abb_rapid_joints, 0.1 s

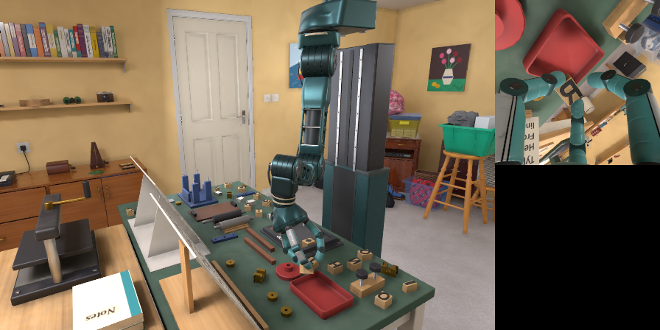R joints -36 7 104 -3 -111 -69, 335 281 90, -12 59 -79, -21 77 61, 35, tips 0 -26 153, 20 12 151, -24 14 152. Torso joints 792. Base. Camera 784 806 526, -45 -85 -26, -88 48 -3
MoveAbsJ [-36.3,7.3,104.4,-3.3,-111.2,-68.8], vmax, fine, tool0;
g_MoveTo 35.1;
Set_thumb [0.0,-26.2,152.5];
Set_index [20.1,11.6,151.0];
Set_middle [-24.5,14.1,152.2];
Set_torso [792.0];
Set_base [0.0,0.0,0.0];

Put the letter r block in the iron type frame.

MoveAbsJ [-37.2,4.8,109.0,-9.1,-111.4,-85.8], vmax, fine, tool0;
g_MoveTo 20.1;
Set_thumb [0.0,-21.6,151.0];
Set_index [19.0,11.3,150.9];
Set_middle [-18.5,11.6,150.7];
